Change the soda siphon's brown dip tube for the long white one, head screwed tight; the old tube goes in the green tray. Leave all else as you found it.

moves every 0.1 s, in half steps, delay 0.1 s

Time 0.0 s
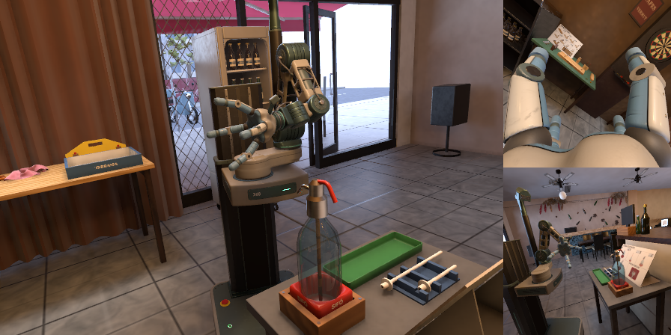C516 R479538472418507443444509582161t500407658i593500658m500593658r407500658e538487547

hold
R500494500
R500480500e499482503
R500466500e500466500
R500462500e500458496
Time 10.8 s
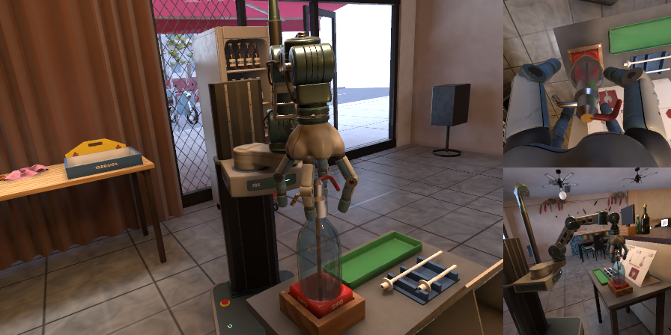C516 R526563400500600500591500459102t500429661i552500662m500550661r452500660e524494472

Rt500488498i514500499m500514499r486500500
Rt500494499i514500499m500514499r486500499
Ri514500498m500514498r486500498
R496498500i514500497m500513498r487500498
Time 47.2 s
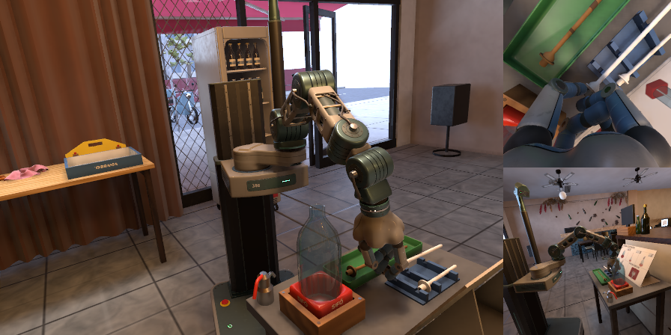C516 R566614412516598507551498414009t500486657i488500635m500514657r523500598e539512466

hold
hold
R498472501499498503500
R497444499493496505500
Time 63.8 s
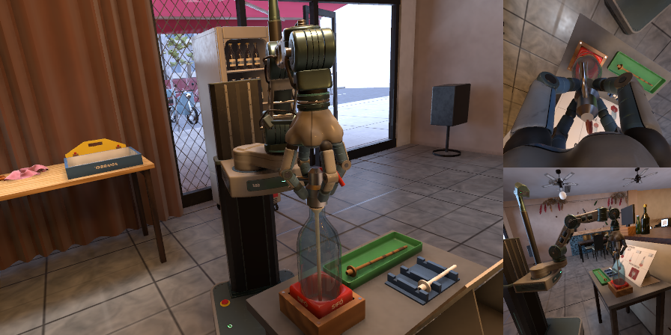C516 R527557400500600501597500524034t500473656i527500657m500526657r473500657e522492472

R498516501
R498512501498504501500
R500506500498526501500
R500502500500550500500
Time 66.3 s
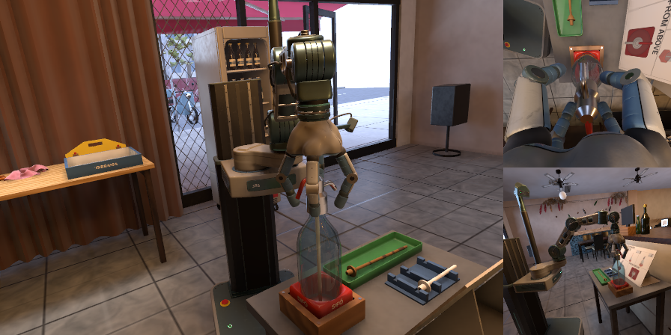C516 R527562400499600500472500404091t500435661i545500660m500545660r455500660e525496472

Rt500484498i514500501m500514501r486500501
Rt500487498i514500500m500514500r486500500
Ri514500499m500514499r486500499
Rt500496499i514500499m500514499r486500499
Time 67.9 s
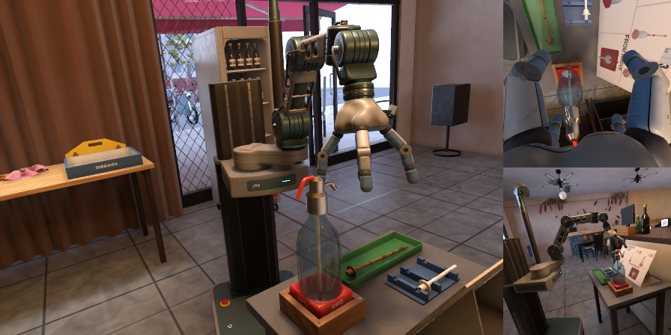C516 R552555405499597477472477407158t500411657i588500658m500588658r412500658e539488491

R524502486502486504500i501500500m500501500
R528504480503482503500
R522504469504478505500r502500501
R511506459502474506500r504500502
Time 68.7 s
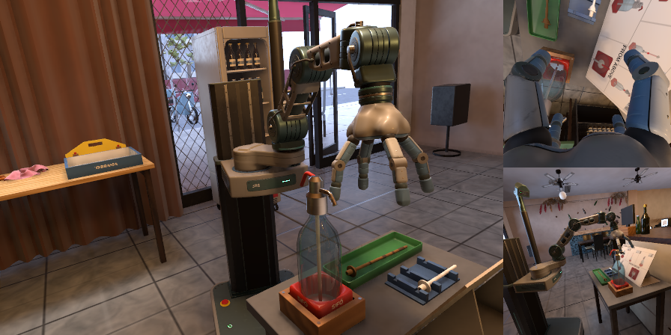C516 R555557394499598480503480402160t500411657i589500657m500590658r413500659e540496476

R425504528504468505500r494500497
R427502554504468505500r491500496
R444502575504470505500r489500496
R463502589504470505500r488500495
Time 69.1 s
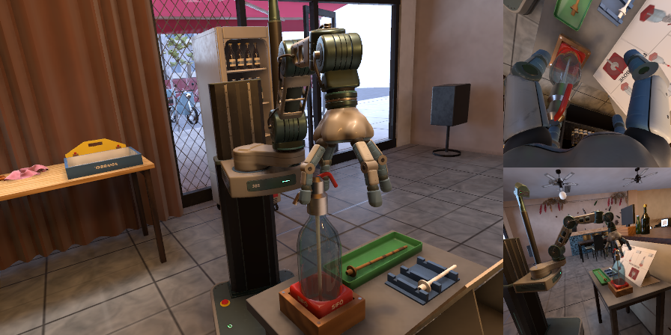C516 R541558398500599483527484405160t500411657i589500658m500590658r413500658e533491481

R487502594507470506500r492500497
R511502591507470506500r499500500
R535502574507470506500r507500504
R551502555506470504500
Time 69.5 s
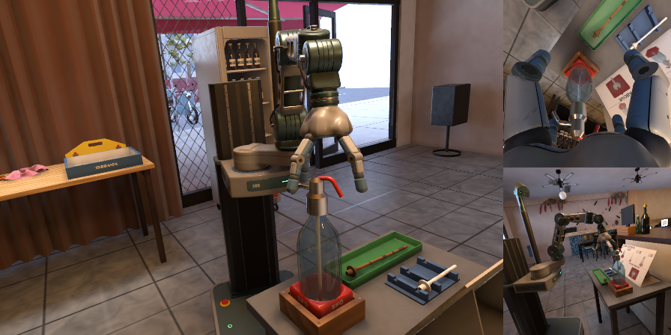C516 R538559419500599486552488415160t500411657i589500658m500590658r401500653e532483498

R557502529506470504500
R557502503506468504500
R545502477504468505500e521518468
R524502458503468503500r503500501
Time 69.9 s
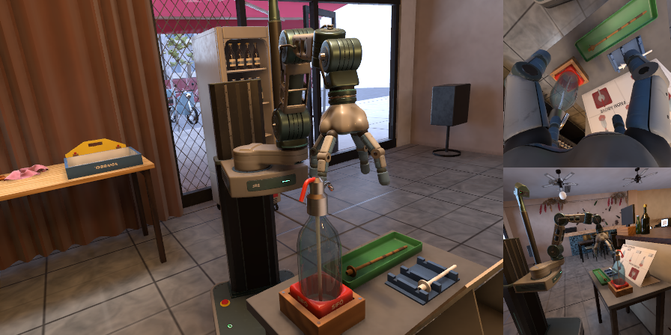C516 R549559424500599489570493429160t500411657i589500658m500590658r407500657e536482502

R498502447503468503500
R471500440503468501500
R446500448501468502500
R425500464501468502500
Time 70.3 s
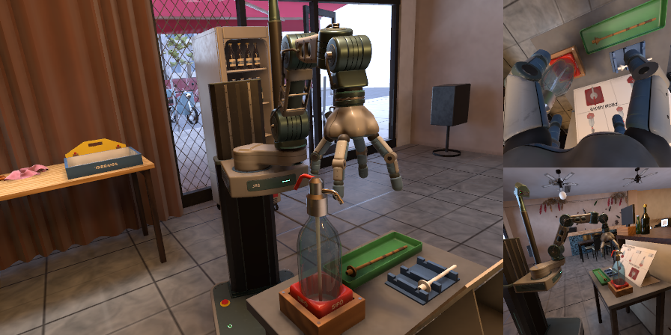C516 R548559414500600491583496445160t500411657i589500658m500590658r411500658e536487491

R410500487501468502500
R404500509501470502500
R411500536501470502500
R423498555502470504500
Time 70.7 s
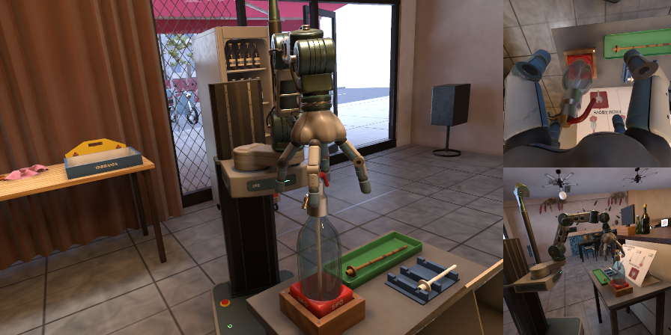C516 R528559412500600492595497469160t500411657i589500658m500590658r410500658e528485487

R444498570502470504500
R471500577502470504500
R497500572502470504500
R518500560502470504500
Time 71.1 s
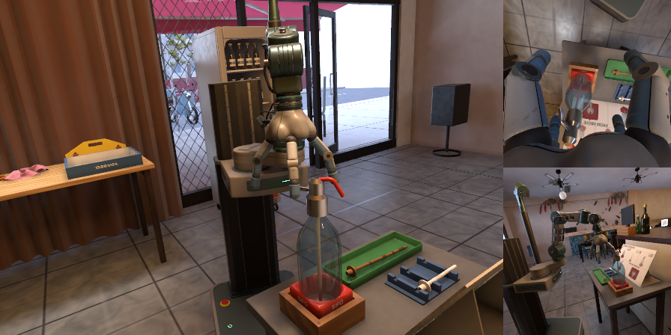C516 R518559424500600492599499490160t500411657i589500658m500590658r408500657e524480500

R537502537502468504500e522498532
R548502511502468504500e522502511
R547502483501468502500e515506483
R538502456501468502500e506510461
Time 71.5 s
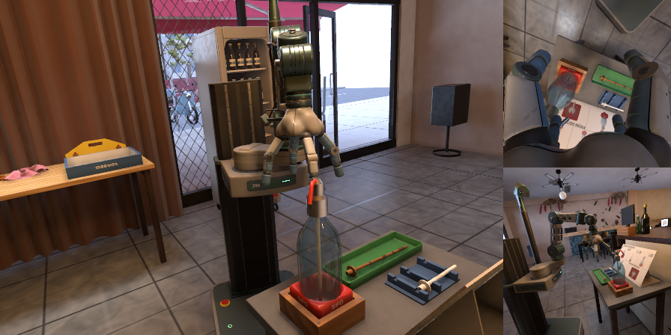C516 R526559432500600492599502516160t500411657i589500658m500590658r409500657e528479508

R519502436499468503500e498516442
R499500425497468503500
R474500426496470502500
R458500433498474501500
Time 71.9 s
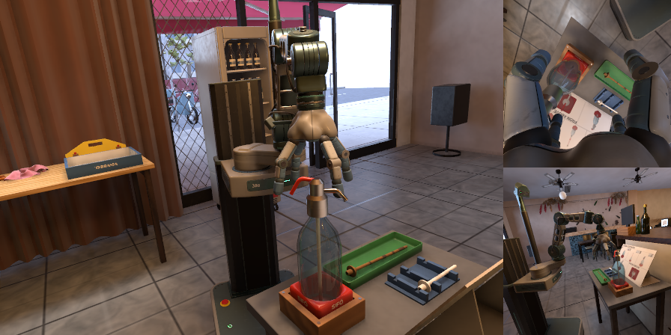C516 R529560421499600492593504536160t500411657i589500658m500590658r412500659e528482497

R449500450500478500500
R451498464501482502500
R457496479503486501500
R465498488503490501500
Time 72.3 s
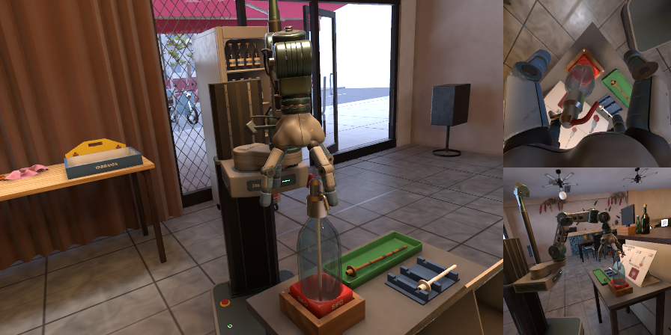C516 R520560409500600493585504552160t500411657i589500658m500590658r410500658e523485486

R474498494504492500500
R484498493504496500500
R506506478504498500500
R529514464506500500500
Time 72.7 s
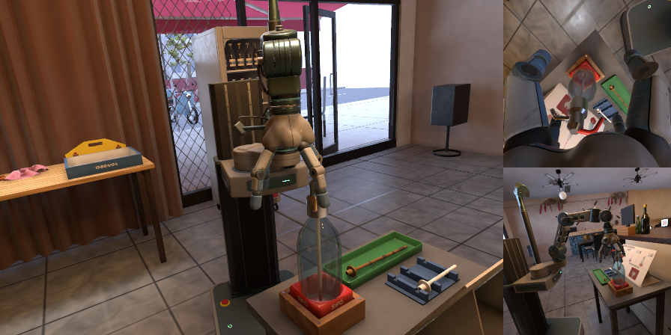C516 R514559407500600496581503558160t500411657i589500658m500590658r409500657e519486482

R556518462506500500500
R567518473
R549512487
R518504497
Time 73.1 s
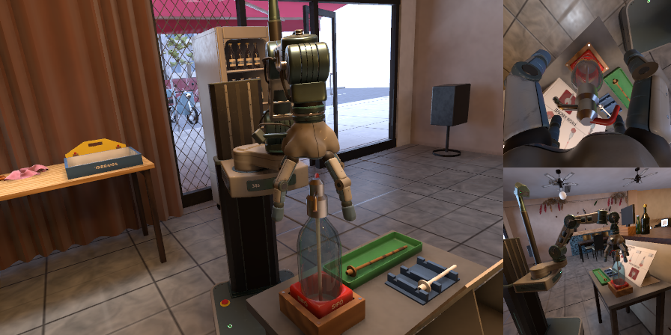C516 R526563400499600500581501558160t500411657i589500658m500590658r409500657e522492473

hold
hold
Rt500507500i499500499m500499499r502500500
R500500500502500499500t500520504i487500504m500487504r513500504
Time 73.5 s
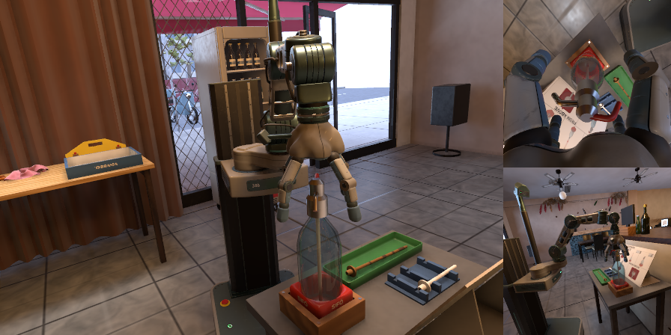C516 R526563400500600499581501558159t500411657i589500658m500589658r409500657e523492472

Rt500524504i486500504m500486504r514500504
Rt500524502i486500503m500486503r514500503
Rt500524500i486500503m500486503r514500503
Rt500521498i486500502m500486502r514500502
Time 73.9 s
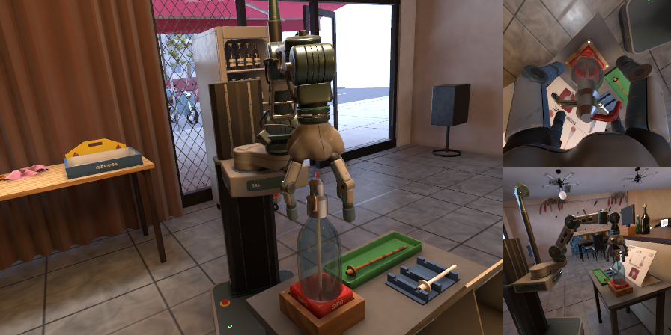C516 R526563400500600500581500558116t500440661i575500661m500575661r424500661e523492472

Rt500516497i486500502m500486502r514500502
Rt500510497i486500501m500486501r514500501
Ri486500500m500486500r514500500
Ri486500500m500486500r514500500
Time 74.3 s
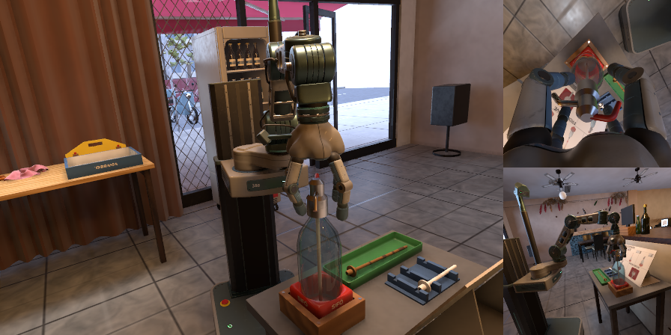C516 R526563400500600500581500558080t500460658i558500663m500558663r440500664e523492472

Ri486500499m500486499r514500499
Ri489500499m500489499r512500499
Rt500505500i474500494m500474494r527500494
R500498500500498500500m500477495
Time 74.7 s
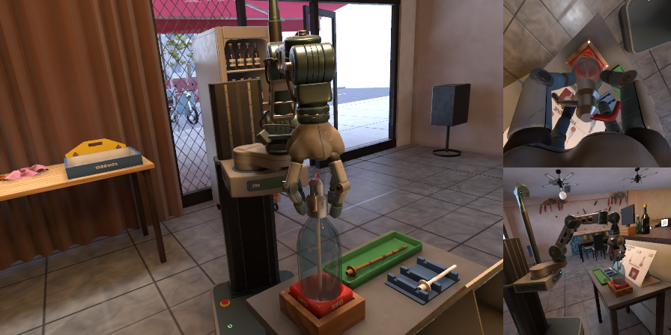C516 R526563400500600500581500558065t500461658i544500663m500544663r455500663e523492472

R500498500500496500500t500505500i482500496m500482496r519500496
R500498500500496500500t500505500i493500498m500495498r506500498
R497498499500496500500t500505500i496500498m500496498
Rt500505500
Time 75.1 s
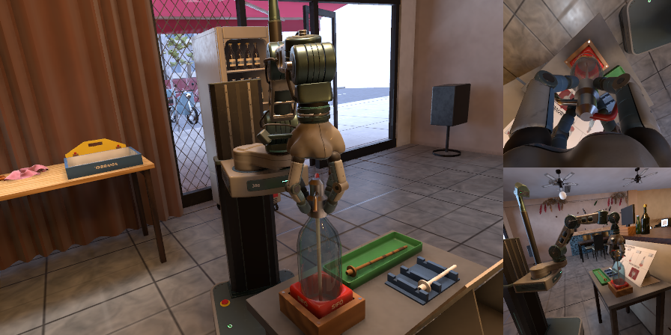C516 R527563400500600500580500560042t500467658i528500660m500528660r471500660e523492472

R500500500t500505500
Rt500503500
Rt500508497i483500493m500483493r518500493
Rt500515492i471500486m500471485r530500485
R498500501500504500500t500522488i463500478m500462477r538500477
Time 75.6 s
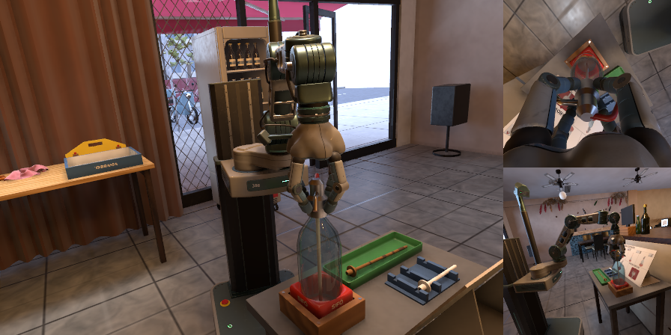C516 R527563400500600500579500561036t500472658i527500659m500527659r473500659e523492472

R498500501500524500500t500521489m500463478
R498500501500550500500t500520490i464500479r537500478
R498500501500578500500m500464479e507508501
R498500501498600501500
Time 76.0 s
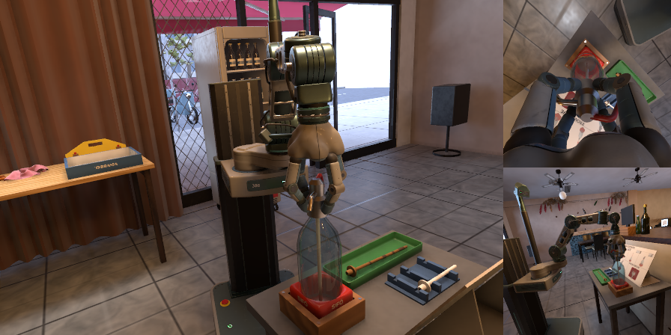C516 R527563400500600500592500539034t500473657i526500658m500526658r473500659e523492472

R498500501498610501500
R498500501500610500500
R500500500502610499500
R500500500501610502500e510510498
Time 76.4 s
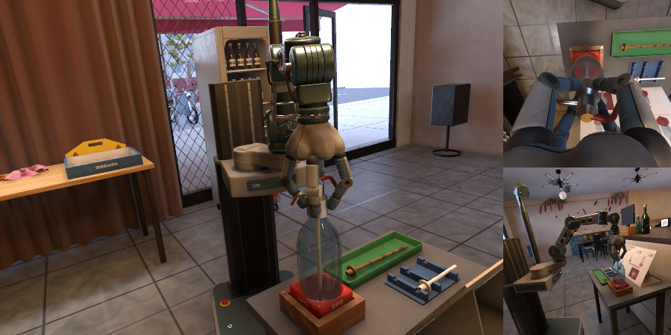C516 R527563400500600500596500471034t500473657i526500658m500526658r473500659e524494473

R498500501501608502500
R498500501500606500500
R498500501500594500500
R498500501500578500500
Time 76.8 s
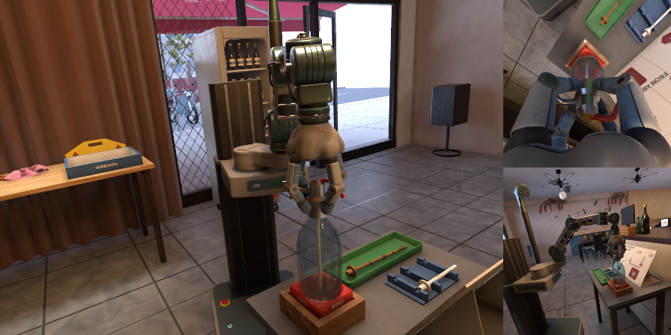C516 R527563400500600500545500411034t500473657i526500658m500526658r474500659e525495472

R500500500500566500500e506510498
R498500501502558499500
R498500501500552500500
R500500500500546500500
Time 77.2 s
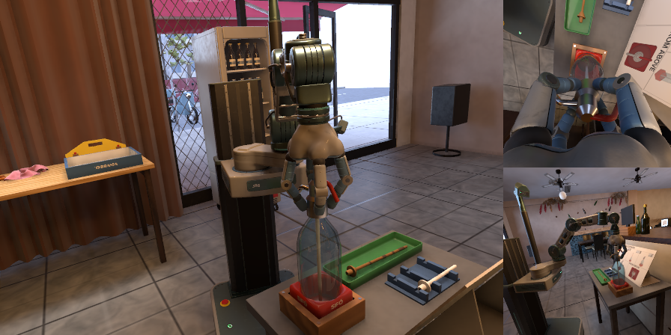C516 R527563400500600500492500400034t500473657i526500658m500526658r473500659e526497472

R500500500500542500500
R500500500502538499500
R500500500502528499500
hold
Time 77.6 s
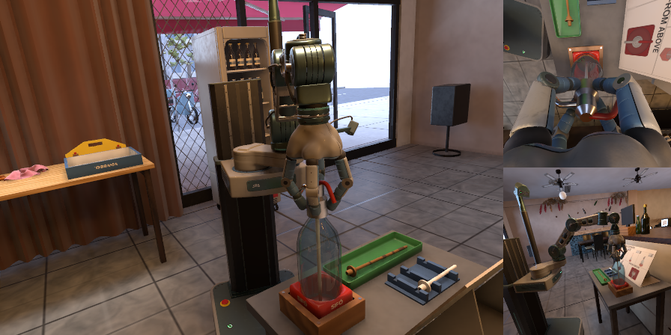C516 R526563400500600500467500405035t500471657i526500658m500525658r473500659e526497472

Ri465501479m500466480r537501478
hold
R501500502501504502500t500517493i473501486m500474487r529501485
R502498504501502502500t500506498i490500496m500491496r510500496
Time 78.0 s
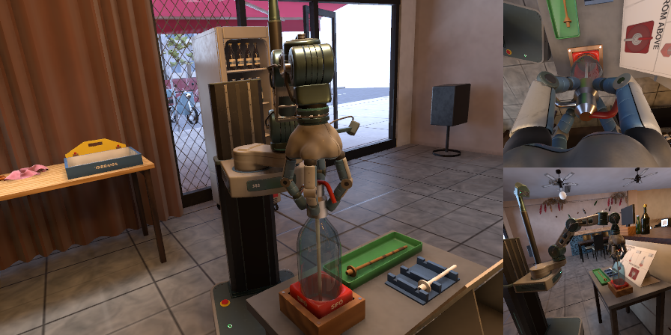C516 R526563400500600500465500406035t500471657i527500658m500525658r473500659e525497472

R502498504500500500500t500499500i501500500m500501500r499500500
Rt500497500i503500500m500503500r497500500
R501496502t500495500i504500500m500504500r495500500
Rt500483500i518500498m500519498r481500498
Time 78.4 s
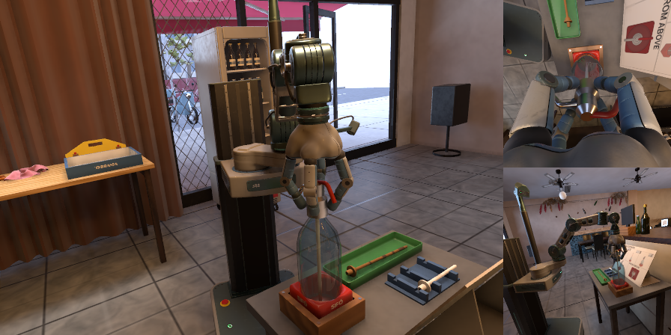C516 R526563400500600500465500406042t500469657i530500659m500529659r470500659e526497472

R500492500498500501500t500473500i529500498m500532497r473500498
R499478503490500502500t500467500i535500498m500536498r466500498
R500462506481500501500t500471500i531500500m500531500r470500500
R502448510472500501500t500484500i519500500m500518500r480500500
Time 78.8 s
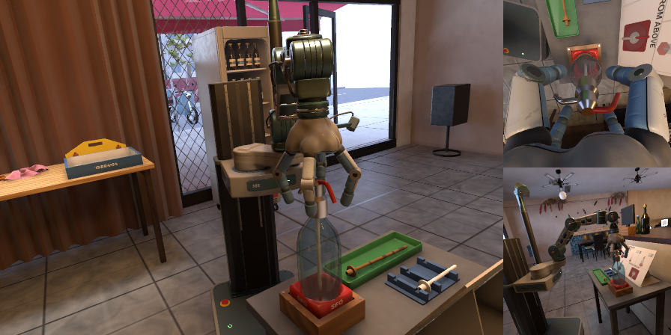C516 R526560400500600495465495406106t500436658i561500657m500561657r440500658e526495474

R500442511468500502500
R501440517468500502500
R501442530468500502500
R502454553475500502500
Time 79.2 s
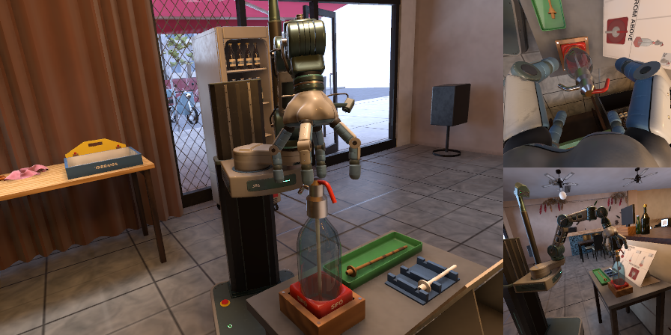C516 R527548403499596473465474410129t500426658i574500658m500574657r426500658e529487490

R503466576481500501500
R502478579487500501500
R502484573492500501500
R502490558496500500500
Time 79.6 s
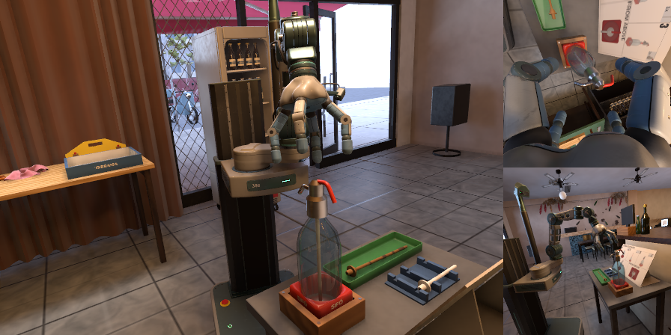C516 R527541417499591459465462414129t500426658i574500658m500574657r426500658e532479513

R502494542498500501500
R499496524
hold
R500500500
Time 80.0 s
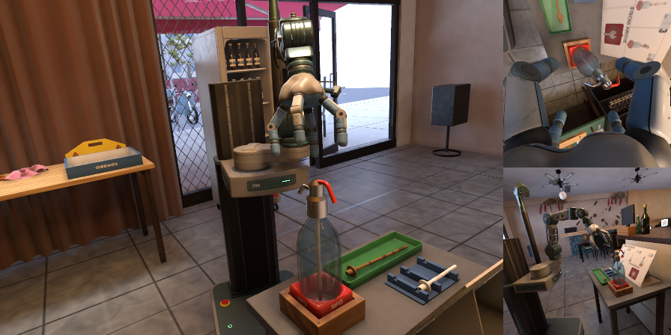C516 R527539425498591458466460415129t500426658i574500658m500574657r426500658e533477525

hold
R500500500
hold
hold
